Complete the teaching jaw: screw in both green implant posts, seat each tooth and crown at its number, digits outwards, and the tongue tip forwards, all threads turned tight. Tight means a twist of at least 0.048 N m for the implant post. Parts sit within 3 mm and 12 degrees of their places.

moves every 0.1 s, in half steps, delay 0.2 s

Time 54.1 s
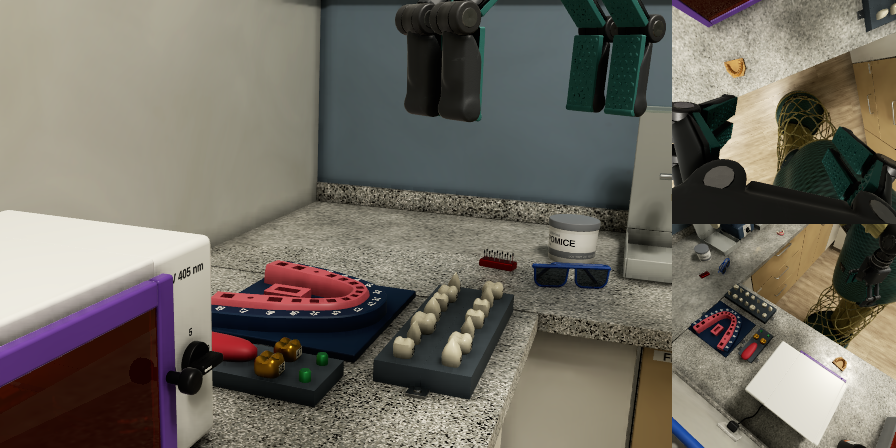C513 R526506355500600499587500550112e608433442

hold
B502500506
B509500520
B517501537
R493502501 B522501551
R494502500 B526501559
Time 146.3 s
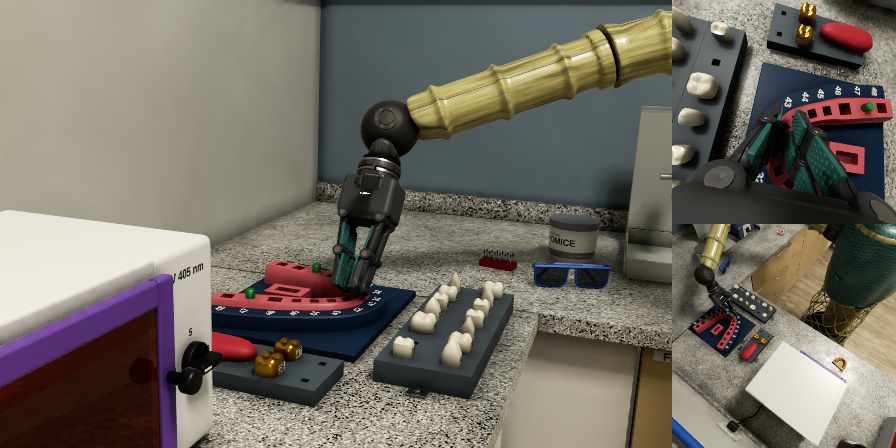C513 R507576497478586454411501545018e633487512

R501498499
R501494499
R500486500
R499474499
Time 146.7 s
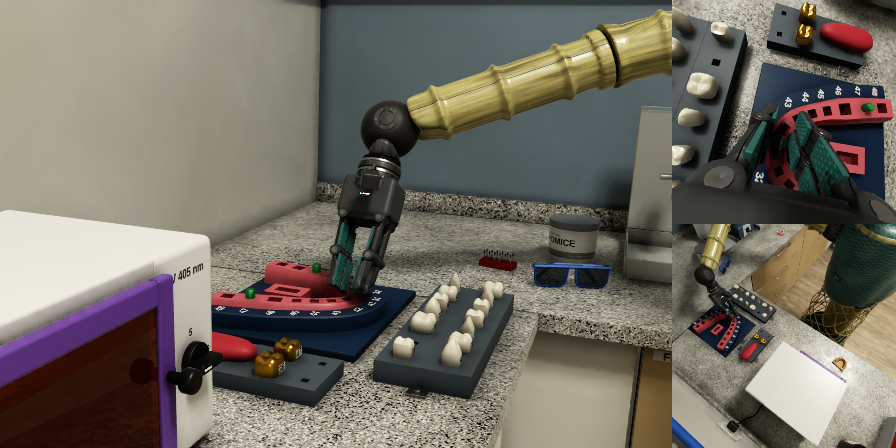C513 R507576497478586454411501545025e633487512

R503462497
R523450498500498500500
R548444503
R583462506500496500500e585494502
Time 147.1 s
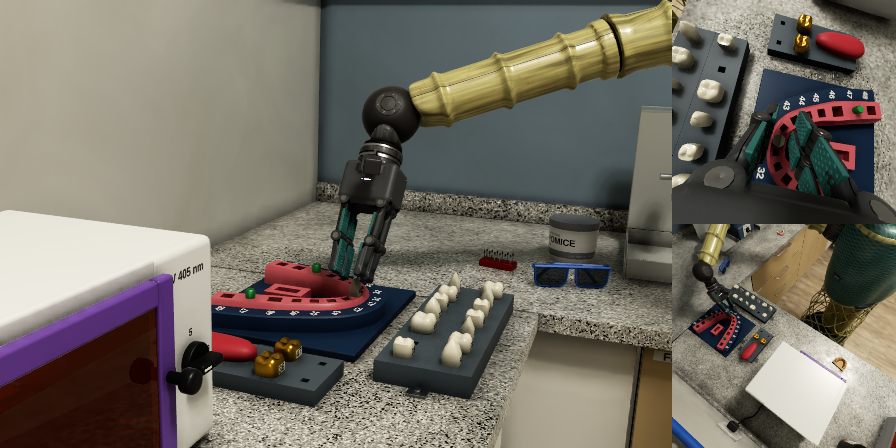C513 R508570497478586455411501545025e635484511

R612490505500494500500e610510503
R624504507500494500500e618516499
R624504507499494499500e618518494
R620508505499492499500
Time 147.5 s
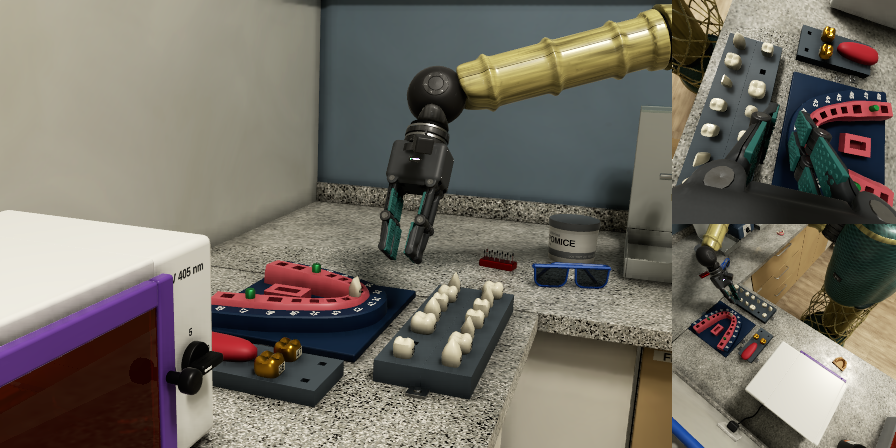C513 R528564498479586454409500542025e652482511

R609514505
R576528504499496499500
R540536502499496499500
R511530501
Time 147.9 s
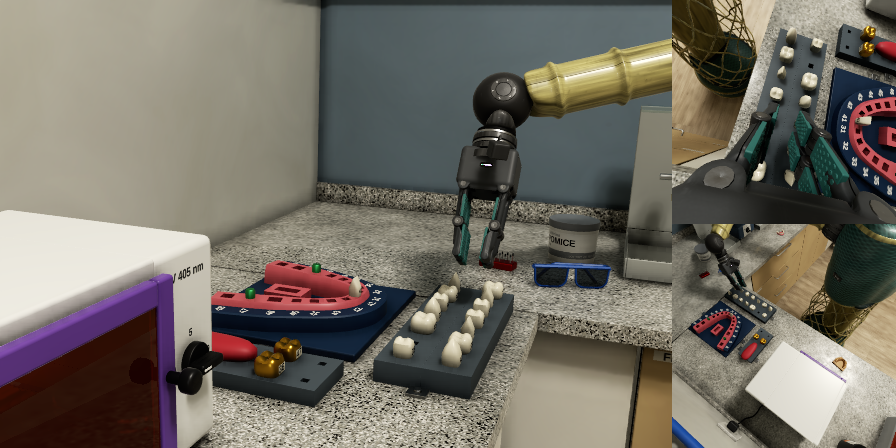C513 R552566499480586453408500539025e677487509

R501516499
hold
hold
hold
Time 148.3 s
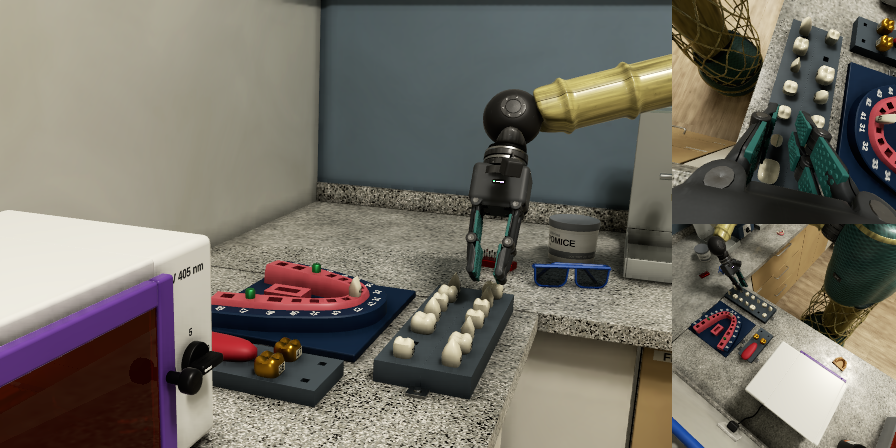C513 R555571500481586452407501538025e681489508

hold
R500508500
R500516500
R500526500
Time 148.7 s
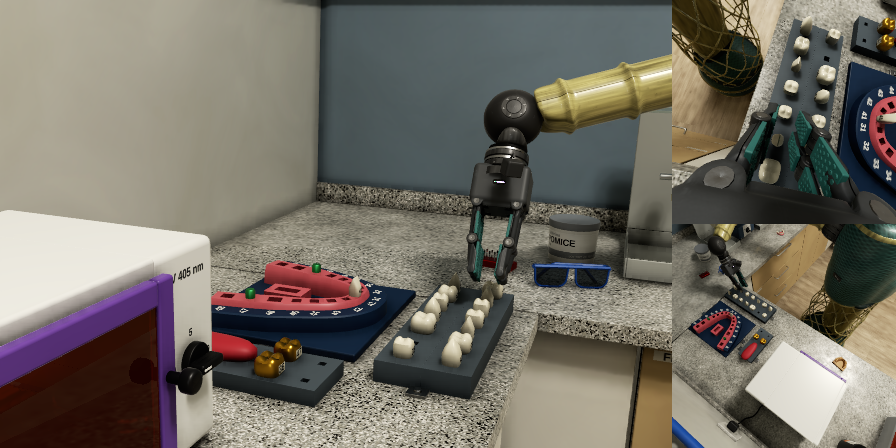C513 R555571500481586452407501538025e681489508

R497532500
R499528499
R499520499
R499510499
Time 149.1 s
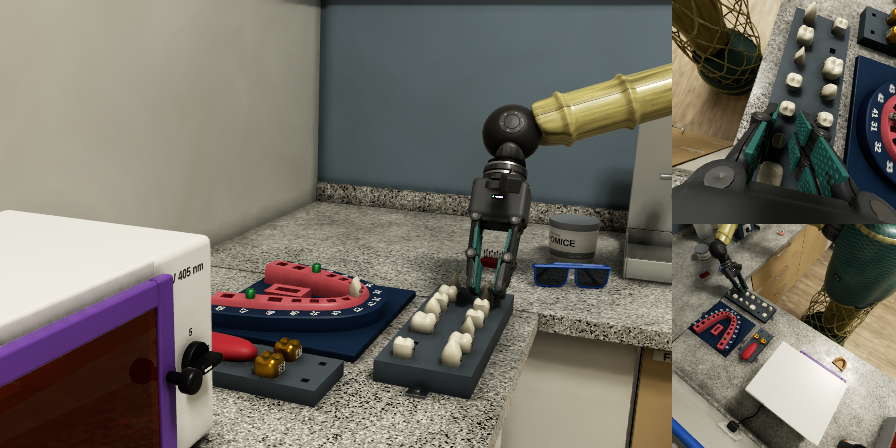C513 R555577500482586452407501538025e680491509

hold
R500500500
hold
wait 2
R499498499500500500475
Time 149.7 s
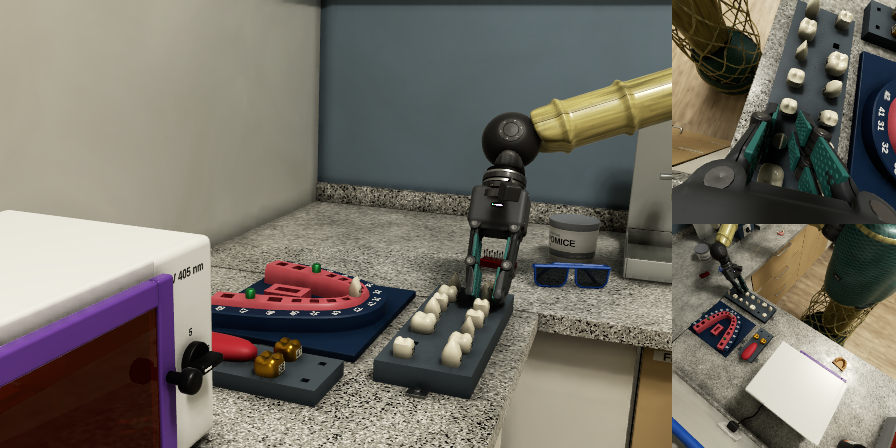C513 R555579500481586452407501538025e679491509

hold
hold
hold
hold
hold
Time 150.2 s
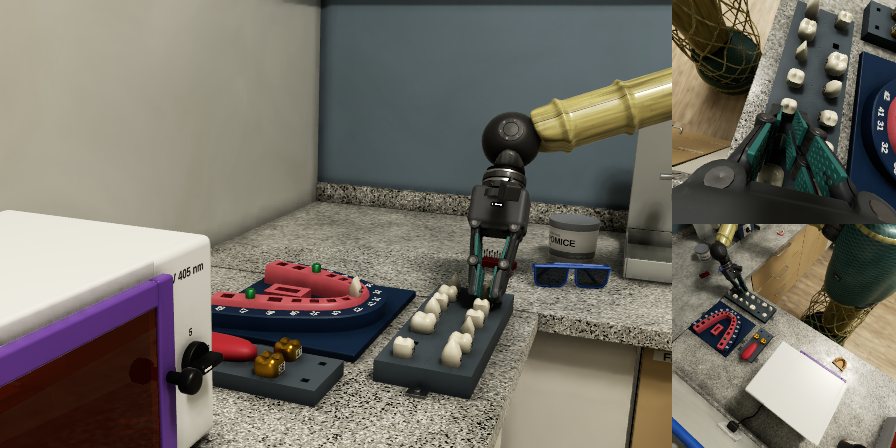C513 R555579500481586452407501538017e679491509

R500494497
R500484497e504502499
R500468500e513498496
R499456499
R492440497500504500500
R476428494500508500500
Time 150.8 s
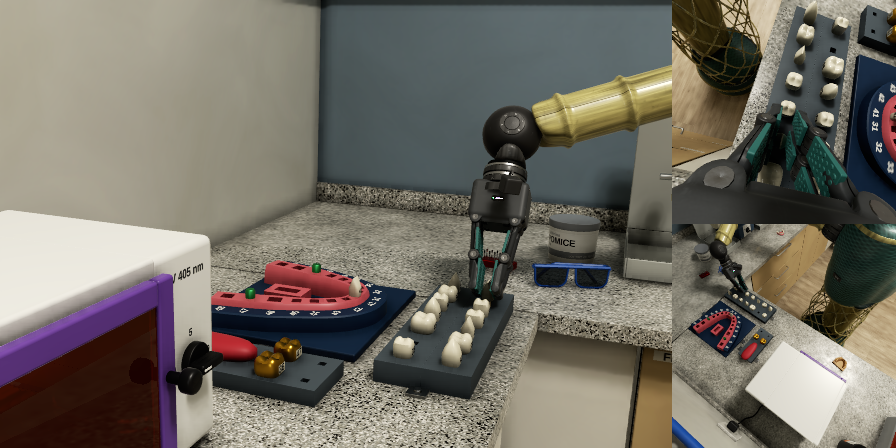C513 R555576500481586452407501538017e680491509

R444438491501516499500
R413458490501526499500
R389478487500532500500e424470509
R381492484500536500500e413474508
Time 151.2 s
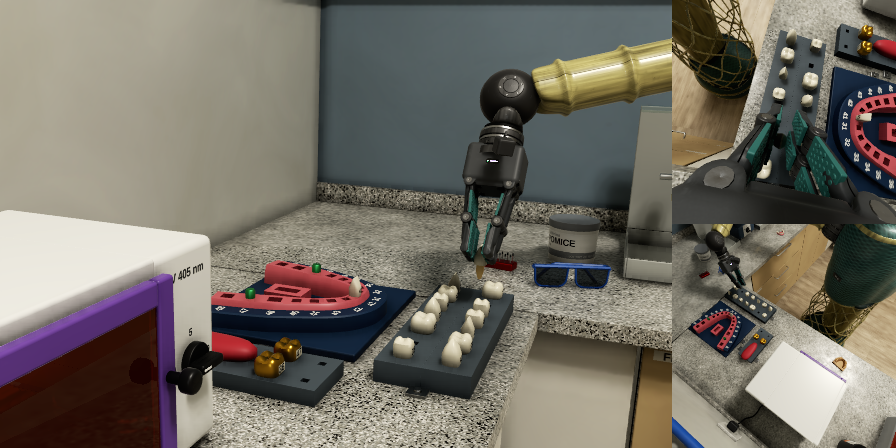C513 R550563499478586454410501544017e678485508

R378500483500538500500
R379502485501538501500
R387512485501536501500
R404524486500532503500
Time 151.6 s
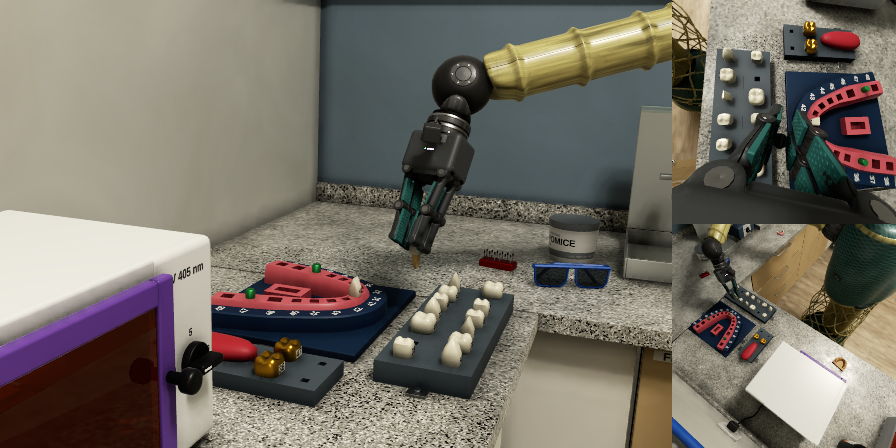C513 R524560497469587461424502565017e658478510

R440538492500520503500
R475542499501510501500e473514503
R494530500e490516504
R500514500
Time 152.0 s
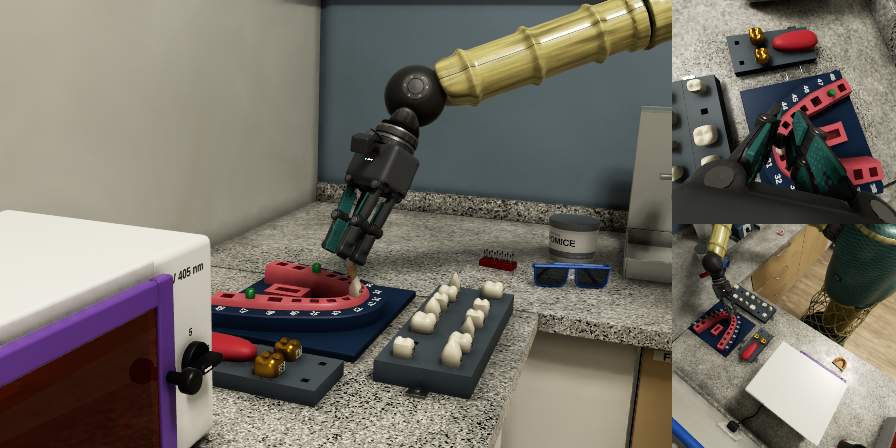C513 R504565494461587469440501580017e640473509

hold
hold
hold
hold
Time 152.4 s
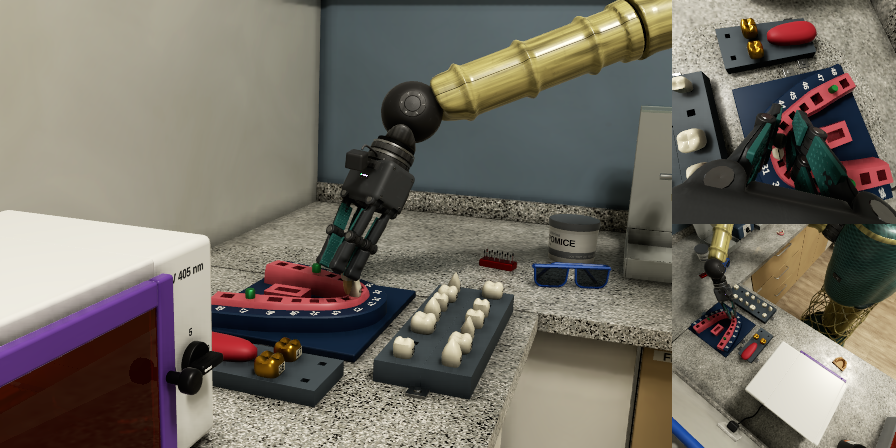C513 R503569495460587470441501581017e639476509

hold
R499500499
hold
hold
hold
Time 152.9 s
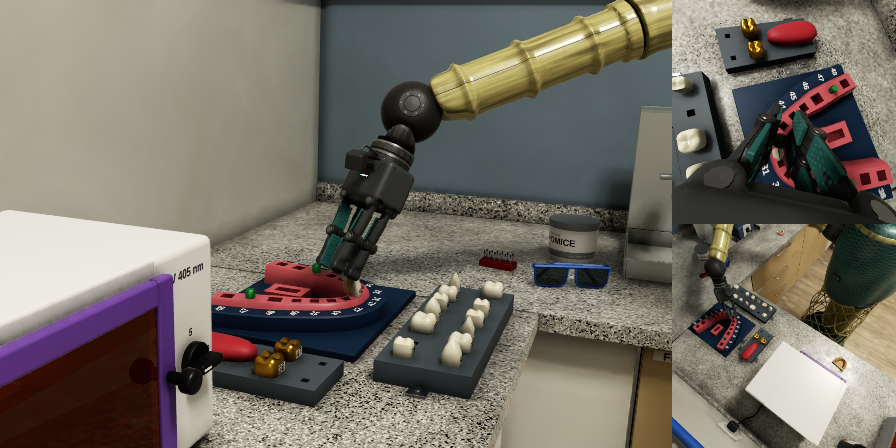C513 R503569495460587470441501581017e639476509

hold
R500504500
R500512500
R500522500
R499528499500500503500
R499528499
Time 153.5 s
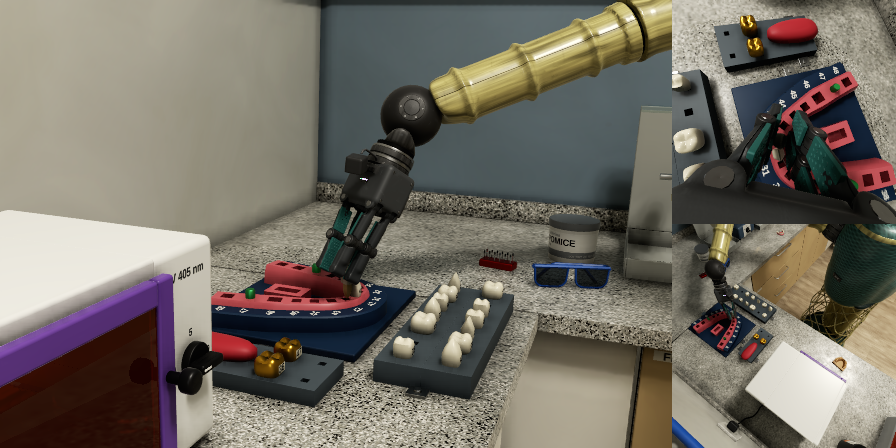C513 R503571495460587470441501581017e639476510

R500522500500500500500
hold
hold
hold
